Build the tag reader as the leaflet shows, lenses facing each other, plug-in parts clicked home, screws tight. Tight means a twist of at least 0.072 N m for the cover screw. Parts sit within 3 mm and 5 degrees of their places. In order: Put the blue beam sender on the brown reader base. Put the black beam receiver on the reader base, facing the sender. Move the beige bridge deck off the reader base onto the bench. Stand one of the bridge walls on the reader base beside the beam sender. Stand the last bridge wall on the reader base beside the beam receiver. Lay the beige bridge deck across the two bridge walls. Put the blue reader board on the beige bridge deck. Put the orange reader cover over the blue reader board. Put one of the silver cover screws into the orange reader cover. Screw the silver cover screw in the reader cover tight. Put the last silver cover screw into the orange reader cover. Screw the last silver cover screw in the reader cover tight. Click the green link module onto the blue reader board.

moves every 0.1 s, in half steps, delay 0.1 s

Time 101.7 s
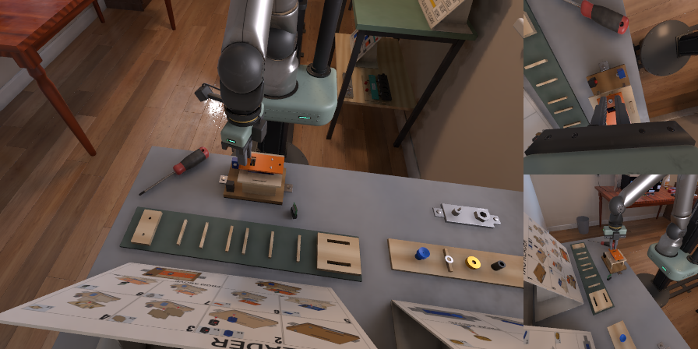C554 R490626355500600500525500597014e504519430

R500496500500392500500
R500500500500390500500
R500500500500390500500
R500500500500390500500
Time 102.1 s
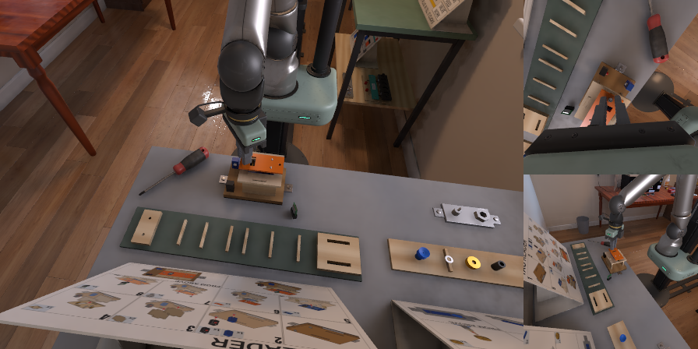C554 R491625355500600500435500576014e501519431

R500500500500390500500
R500500500500390500500
R500500500500390500500
R500500500500392500500
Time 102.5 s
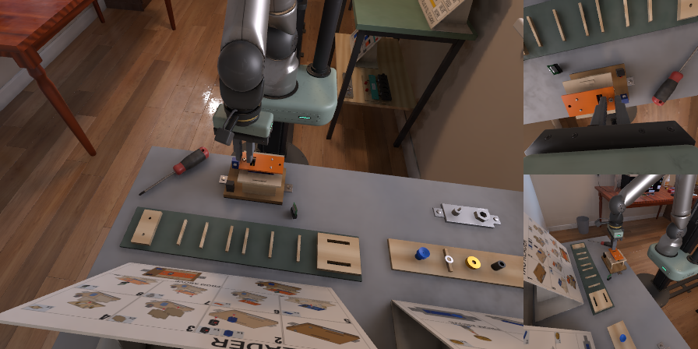C554 R491625355500600500400500502014e500519431

R500500500500392500500e482502503
R500500500500390500500
R497500500500390500500
R500500500500392500500
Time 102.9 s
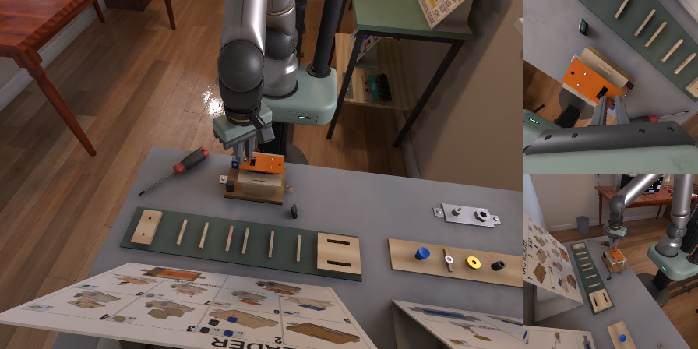C554 R490625355500600500425500434014e497519432

R500500500500392500500
R500500500500390500500
R500502500498390501500
R500504500499390498500
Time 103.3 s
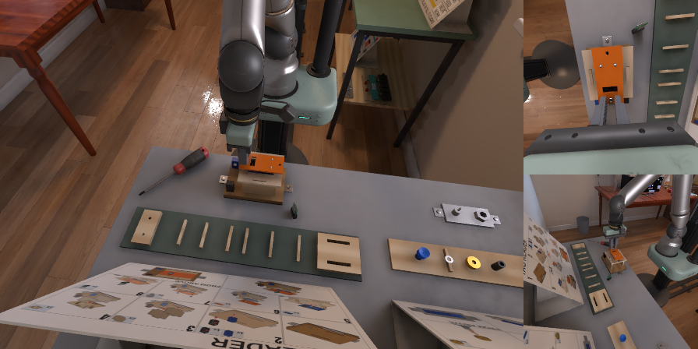C554 R490625355500600500499500400014e494520432

R500504500500390500500
R500502500500398500500
R503500500500438500500
R500500500500486500486
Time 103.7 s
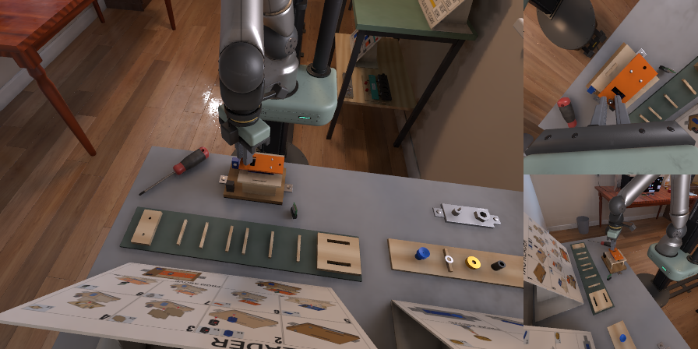C554 R491626355500600500571500429014e490520432

R500500500500544500500
R500500500500590500500
R500500500500608500500
R500500500500610500500
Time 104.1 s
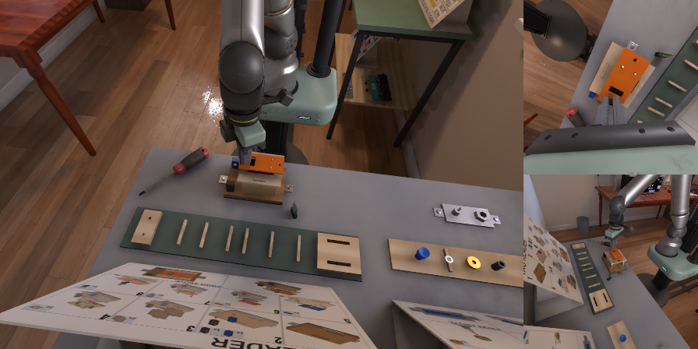C554 R491626355500600500533500406007e492520432

R500500500500610500500
R500500500500610500500
R500500500500610500500
R500500500500610500500
